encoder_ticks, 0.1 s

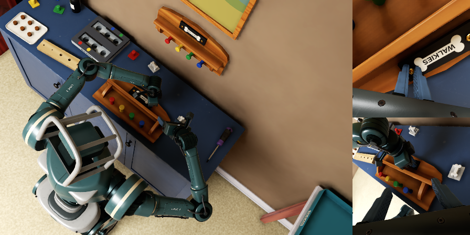R joints 54 52 -34 124 -93 75 26, 436 -123 218, 35 65 -68, 63 -70 -34, 75. L joints 90 13 -100 72 -87 80 -166, 525 32 38, 0 0 -100, 71 70 0, 10. Torso joints 336. Base. Camera -149 -333 1671, 39 12 -91, 61 -78 16
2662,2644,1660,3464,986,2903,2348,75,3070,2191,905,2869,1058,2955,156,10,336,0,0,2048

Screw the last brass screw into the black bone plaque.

2661,2644,1660,3464,986,2903,2348,75,3070,2191,905,2869,1058,2955,156,20,336,0,0,2048
